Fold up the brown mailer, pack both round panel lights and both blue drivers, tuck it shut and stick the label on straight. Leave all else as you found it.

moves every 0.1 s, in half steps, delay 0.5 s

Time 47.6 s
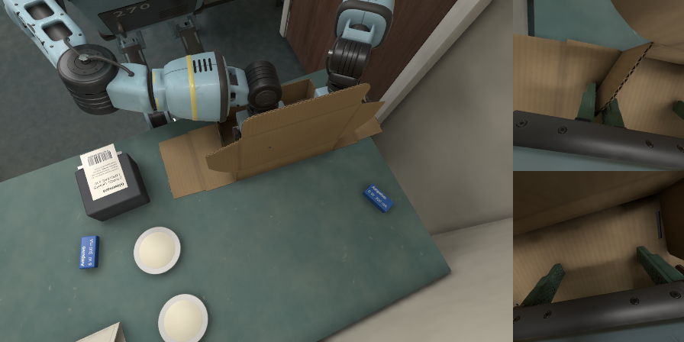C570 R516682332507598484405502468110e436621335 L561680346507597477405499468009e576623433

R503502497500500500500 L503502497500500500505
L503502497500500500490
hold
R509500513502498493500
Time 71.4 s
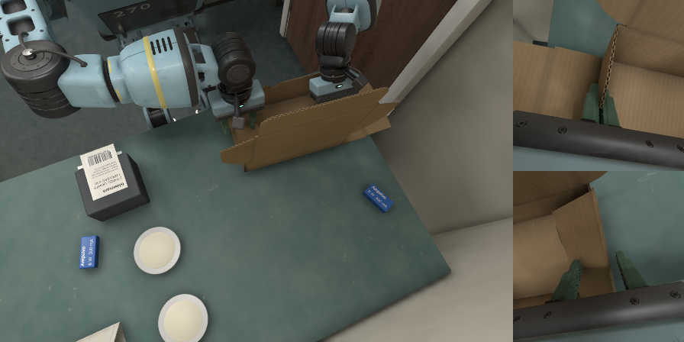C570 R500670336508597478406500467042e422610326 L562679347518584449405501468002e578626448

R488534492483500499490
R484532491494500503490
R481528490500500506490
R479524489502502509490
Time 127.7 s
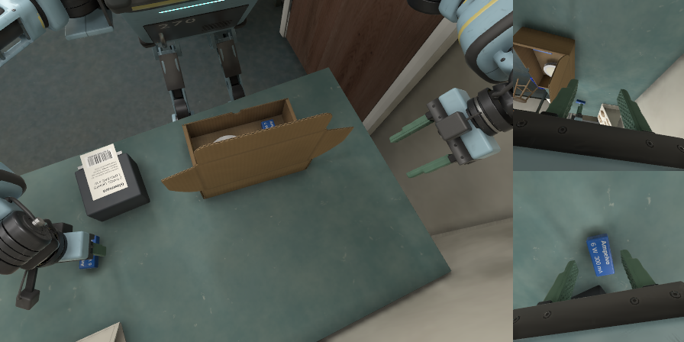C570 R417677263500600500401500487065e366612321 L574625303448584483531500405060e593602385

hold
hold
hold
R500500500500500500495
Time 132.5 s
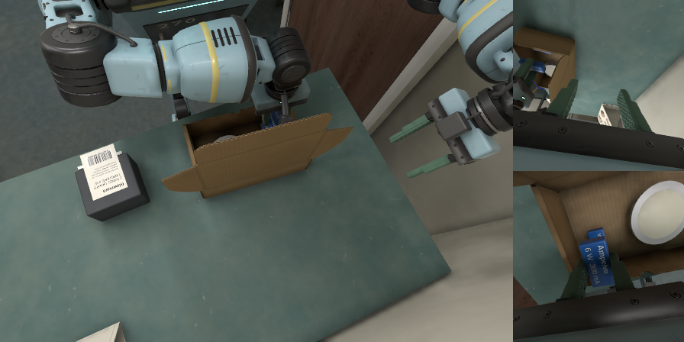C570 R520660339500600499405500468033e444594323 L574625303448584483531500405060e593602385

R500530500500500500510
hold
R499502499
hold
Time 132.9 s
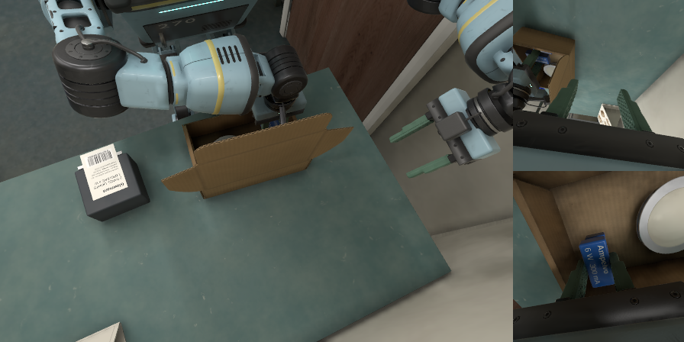C570 R520675339500600499406500467033e446602321 L574625303448584483531500405060e593602385

R500500500
hold
R500492500
R497450500501502499500e490468504
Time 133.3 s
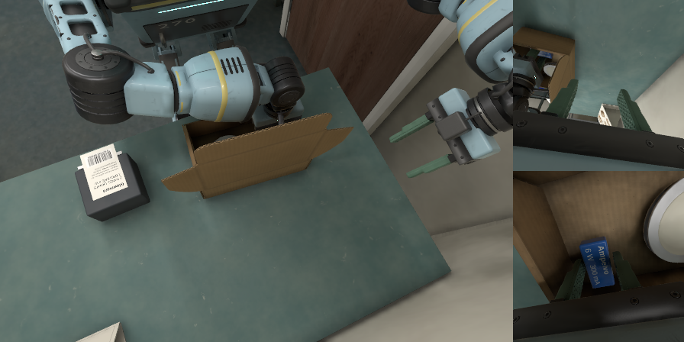C570 R520677339500600500406500467043e446604321 L574625303448584483531500405060e593602385

R490408498503504497500
R462404497509514495500
R432420494516524494500
R413436490522530491500
R403446488525534489503e368488473
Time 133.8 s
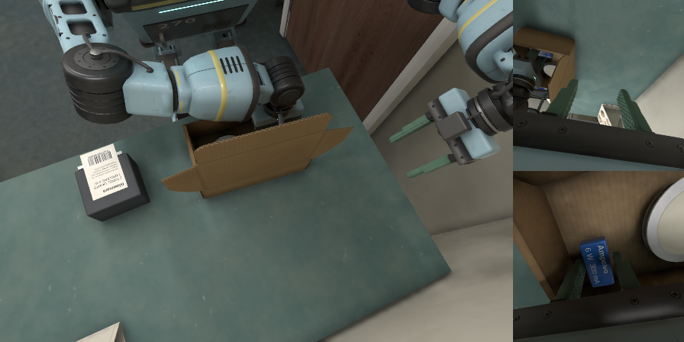C570 R519669338500600500405500468043e445601321 L574625303448584483531500405060e593602385

R402450481525536489500e361494483
R405446475525538489500e364504493
R410444468526538490500e369508504
R414440461528538489503
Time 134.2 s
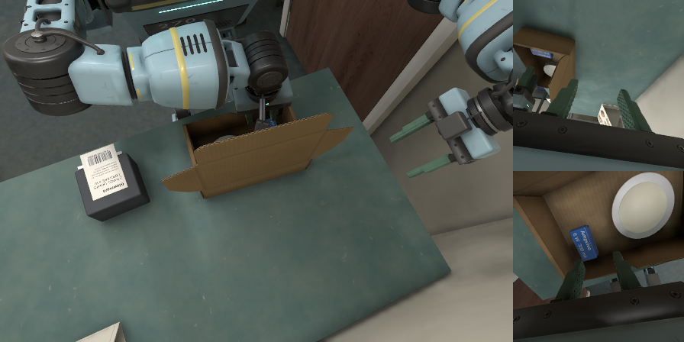C570 R507654337506599510402508483043e427593317 L574625303448584483531500405060e593602385

R423438451526538487500
R432438440528540489500
R446436428529542487500
R459436418529542487504e451510517
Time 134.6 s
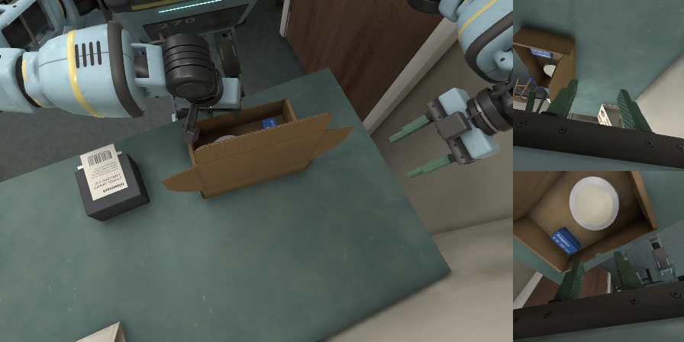C570 R486642332520595524402517514046e397593315 L574625303448584483531500405060e593602385

R475440409528542486500e477500510
R487442402528542486500
R501448397526542487500
R511454393526542487504
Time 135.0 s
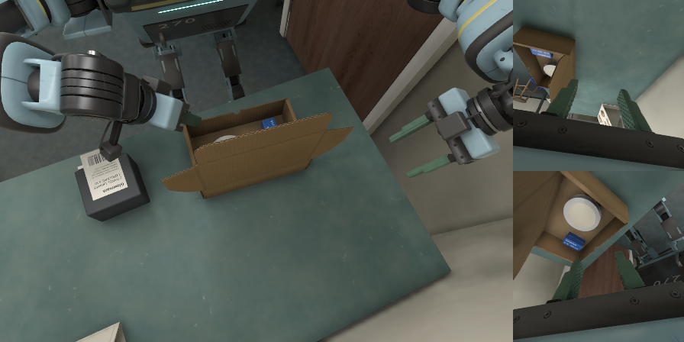C570 R470626316541584535416520551053e376598319 L574625303448584483531500405060e593602385

R519460389528542486500
R522466389528542486503e548500481
R519476410522534488500e543498485
R515484436515526492500e535500488
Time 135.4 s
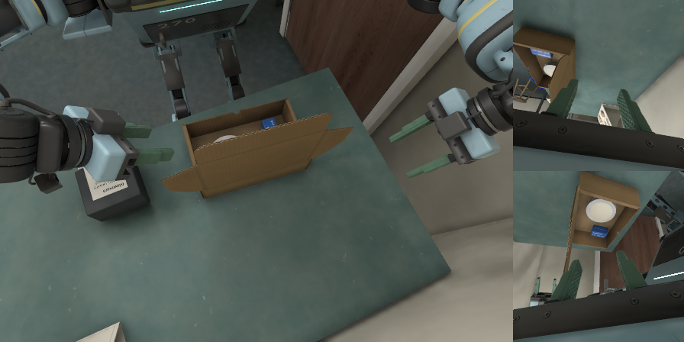C570 R468614294561571535439514578057e374598320 L574625303448584483531500405060e593602385

R509494465507514496500e519502494
Re506500497
hold
hold
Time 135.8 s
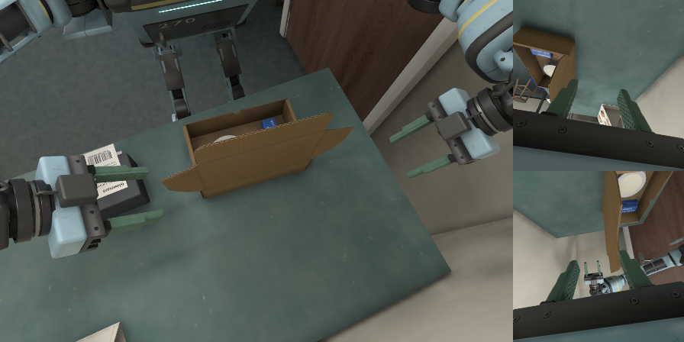C570 R471607273576559528464502593060e384599316 L574625303448584483531500405060e593602385

hold
hold
B496500500
B485502500
B469504500
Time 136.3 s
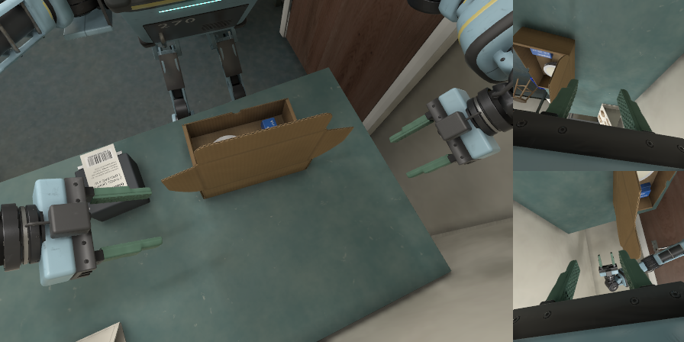C570 R472606270577558526467501595060e386599315 L574625303448584483531500405060e593602385

B456506501
B447507501
B446508500
B451507500
B461505501
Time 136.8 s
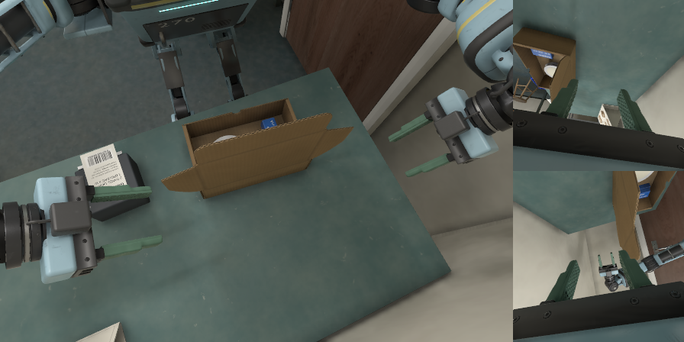C570 R471607273577558527467500595060e385599322 L573625306448584484531501405060e592602391

B475503501
hold
hold
hold
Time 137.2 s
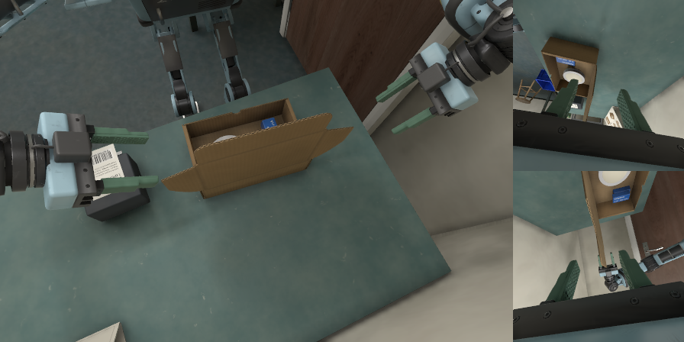C570 R467606297577558526467501594060e381599344 L569624330448584483531500405060e588602414

hold
hold
hold
hold
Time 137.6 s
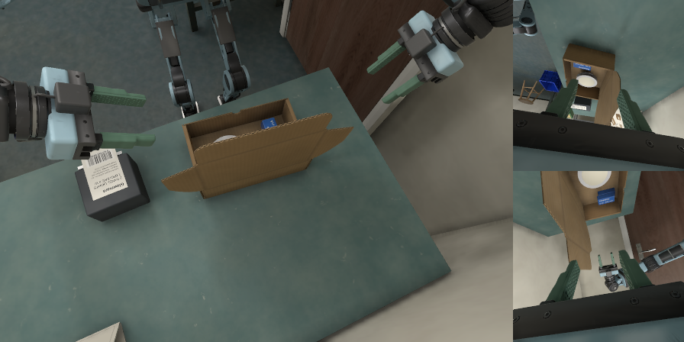C570 R466606306577558526467501594060e380599351 L567625339448584483532500405060e587602421

hold
hold
R506500497 L496500496
R533498483502500496500 L478500466
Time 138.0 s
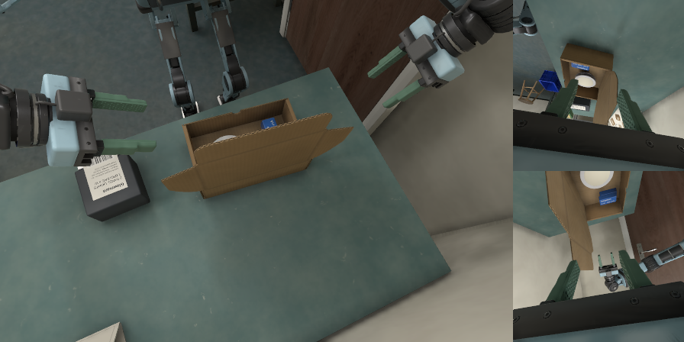C570 R466606306577558527467501594060e380599350 L567625338448584483532500405060e587602421

R564498467505500490500 L455502435
R580502463506500489500 L445508421
R582508472503502492484 L445516426499500499484
R580522496500502494500 L446536449
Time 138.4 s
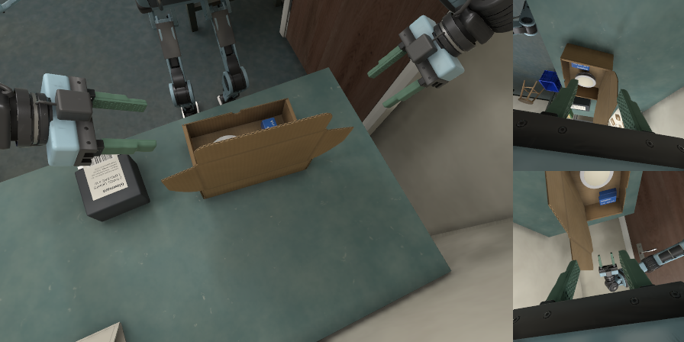C570 R466606305577558526467501594060e381599350 L567625338448584483532500405060e586602420

R576532513500500497472 L447558467500500500473
R561534517 L459562481
R547528514500502500470 L468550488500500500470
R524516508 L483528493
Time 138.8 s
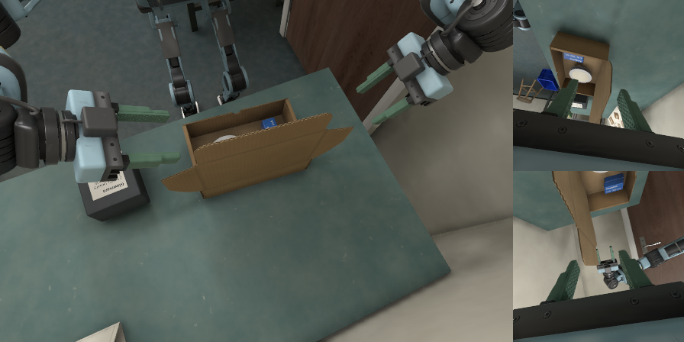C570 R482607299581551528467499594052e400601347 L556626323448584483531500405050e572602405

hold
hold
R501500501496498498500
R501502507479498492500
